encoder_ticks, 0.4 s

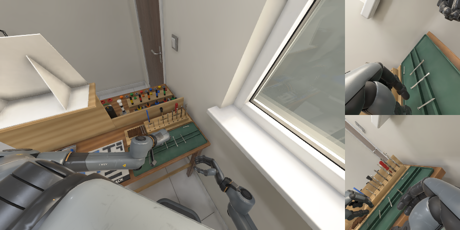R joints -22 29 -31 99 -59 29 155, 363 -19 57, -8 98 -17, 99 6 -16, 30, tips 17 23 123, 26 70 125, 6 70 124, -15 70 121. L joints -5 69 -51 130 -21 -42 54, 427 191 65, 34 17 -92, -81 56 -20, 2, tips 16 -33 124, 25 -60 125, 6 -44 74, -13 -40 66. Torso joints 696. Base. Head 20 48. Camera 124 27 665, 63 23 -74, 34 -94 0
1798,2383,1692,3176,1375,2383,3810,30,17,23,123,26,70,125,6,70,124,-15,70,121,1996,2829,1471,3523,1807,1574,2663,2,16,-33,124,25,-60,125,6,-44,74,-13,-40,66,696,0,0,2048,2278,2595

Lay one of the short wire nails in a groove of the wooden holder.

1798,2383,1692,3175,1376,2384,3810,31,17,23,124,26,70,125,6,70,125,-15,70,121,2021,2794,1446,3505,1845,1547,2648,2,16,-33,124,25,-60,125,6,-44,74,-13,-40,66,696,0,0,2048,2277,2594
